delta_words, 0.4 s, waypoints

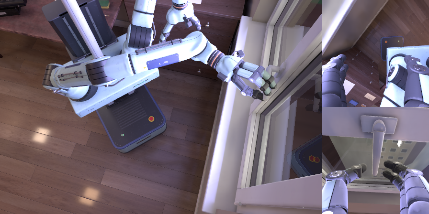R 293 767 334, 75 0 -66, 0 -100 0, 45, tips 0 -35 177, 15 32 178, -15 32 178. L 28 935 699, 0 100 0, -87 0 -49, 152, tips 0 92 177, 15 -91 178, -15 -91 178. Camera 2235, -6 93 35, 100 6 0

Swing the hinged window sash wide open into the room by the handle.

R right 0 close 13t500508500i500494500m500494500 L right 0
